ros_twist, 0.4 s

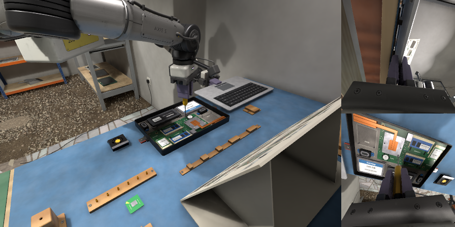R 545 -139 136, 1 0 -100, -23 -97 0, 16. L 639 231 12, 75 -66 0, 0 0 100, 5. Base. Camera 659 -672 406, -26 80 -54, 96 26 -7

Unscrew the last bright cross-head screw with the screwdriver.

right_twist: {linear: {x: -0.002, y: 0.004, z: 0.000}, angular: {x: -0.01, y: 0.01, z: 2.25}}
right_gripper: {position: 0.000}
left_twist: {linear: {x: 0.000, y: 0.000, z: 0.000}, angular: {x: 0.00, y: 0.00, z: 0.00}}
left_gripper: {position: 0.000}
cmd_vel: {linear: {x: 0.000, y: 0.000}, angular: {z: 0.000}}
